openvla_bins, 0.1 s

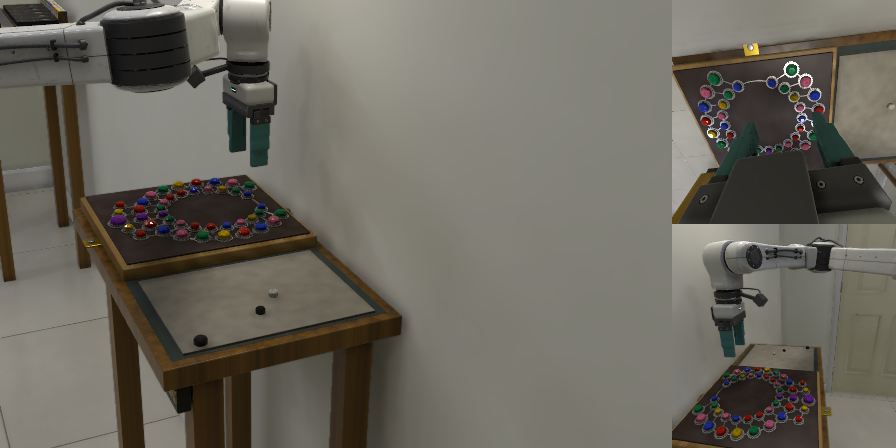R -147 -121 1408, -4 91 40, 52 36 -77, 70. Base. Camera 600, 4 -92 -40

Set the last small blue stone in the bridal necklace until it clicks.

done
